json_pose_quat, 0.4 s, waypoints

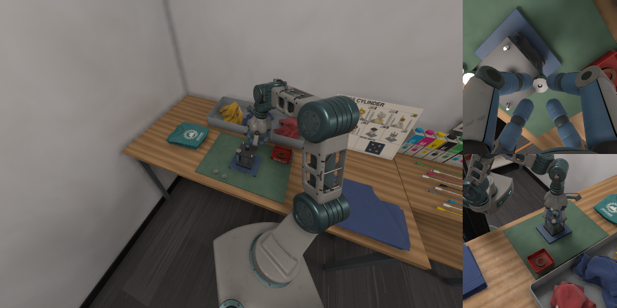R 544 -78 173, 0 0 -100, -47 -88 0, 32, tips 0 -25 157, 25 0 157, 0 25 157, -25 0 157. Base. Camera 16 149 734, 64 -12 -76, -18 -98 0
{"arm": {"position": [0.544, -0.078, 0.173], "rotation": [0.002, 0.970, -0.242, 0.000], "gripper": 0.032, "thumb": [0.000, -0.025, 0.157], "index": [0.025, 0.000, 0.157], "middle": [0.000, 0.025, 0.157], "ring": [-0.025, 0.000, 0.157]}, "base": [0.000, 0.000, 0.000]}

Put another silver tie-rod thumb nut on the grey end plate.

{"arm": {"position": [0.531, -0.035, 0.213], "rotation": [0.000, 0.990, 0.143, 0.000], "gripper": 0.031, "ring": [-0.026, 0.000, 0.157]}}
